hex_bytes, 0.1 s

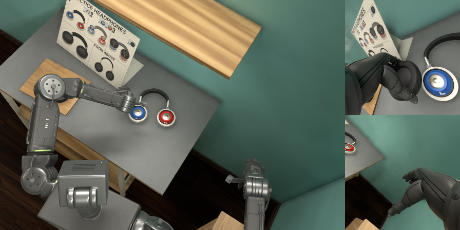R 393 1153 307, 0 100 0, 42 0 91, 81, tips 13 -10 103, 18 89 104, 3 90 105, -11 90 102, -24 88 86. L -51 1381 688, -1 100 -1, 16 -1 -99, 81, tips 13 13 102, 18 -91 104, 3 -90 105, -11 -88 102, -24 -85 87. Base. Camera 2341, 10 91 41, 99 -11 0

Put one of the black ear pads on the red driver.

7FB8018028008008000008008008008008008008008008008008008008008008009168787FC8008008000F1800800800800800800800800800800800800800800800800800800
